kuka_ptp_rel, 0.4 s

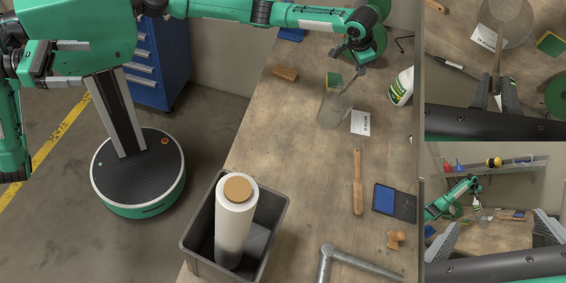R joints 54 14 -12 133 -107 78 9, 455 -27 551, 33 94 -7, 95 -32 3, 110. L joints 51 69 -20 65 44 -99 51, 549 817 286, 10 35 -93, -96 28 0, 17. Torso joints 770. Camera 1084 18 1046, -51 23 -83, 41 91 0

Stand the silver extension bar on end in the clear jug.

R: PTP_REL {A1 -0.04, A2 0.03, A3 0.06, A4 0.01, A5 0.06, A6 -0.01, A7 -0.04}
L: PTP_REL {A1 -10.91, A2 -0.46, A3 2.00, A4 0.30, A5 2.11, A6 8.14, A7 3.31}
L: GRIP(1.5)
